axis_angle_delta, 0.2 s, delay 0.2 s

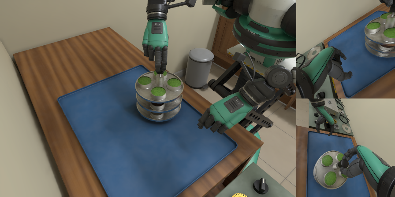R 531 -10 1040, -1 -1 -100, 50 87 -1, 28, tips 15 25 124, 24 68 126, 6 68 125, -10 43 56, -22 42 51. L 471 202 935, -1 -25 -97, -100 0 1, 31, tips 15 -15 124, 15 -79 125, 6 -43 74, -9 -40 66, -21 -39 60. Camera 814 461 1410, -32 -64 -69, -89 45 -1

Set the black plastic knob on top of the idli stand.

right position: 0.0 0.0 -0.7; gripper: 1.4; thumb: 0.1 1.6 -0.4; index: -0.1 -0.9 -0.2; middle: 0.0 -0.7 -0.2; ring: 0.0 -0.1 0.0; little: 0.1 0.0 0.0
left position: 0.0 0.0 0.0; gripper: 3.2; thumb: 0.0 0.0 0.0; index: 0.0 0.0 0.0; middle: 0.0 0.0 0.0; ring: 0.0 0.0 0.0; little: 0.0 0.0 0.0
